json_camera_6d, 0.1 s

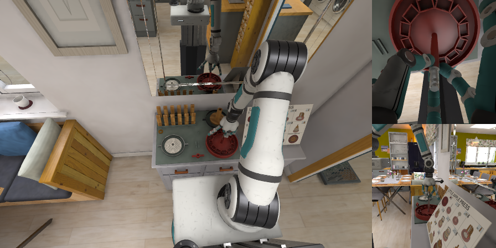R 249 54 989, 0 56 83, 43 75 -50, 10, tips 0 -12 145, 89 -29 145, 8 11 146, -8 11 145, -100 -33 140. Base. Camera 1017, 0 -55 -83
{"arm": {"position": [0.249, 0.054, 0.989], "rotation": [0.900, -0.360, 0.244, 0.435, 0.749, -0.499], "gripper": 0.010, "thumb": [0.000, -0.012, 0.145], "index": [0.089, -0.029, 0.145], "middle": [0.008, 0.011, 0.146], "ring": [-0.008, 0.011, 0.145], "little": [-0.100, -0.033, 0.140]}, "base": [0.000, 0.000, 0.000]}

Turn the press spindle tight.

{"arm": {"position": [0.249, 0.053, 0.989], "rotation": [0.998, -0.049, 0.037, 0.062, 0.830, -0.554], "gripper": 0.000, "thumb": [0.000, 0.008, 0.130], "index": [0.089, -0.029, 0.145], "middle": [-0.004, -0.005, 0.133], "ring": [0.005, -0.005, 0.132], "little": [-0.101, -0.033, 0.140]}, "base": [0.000, 0.000, 0.000]}
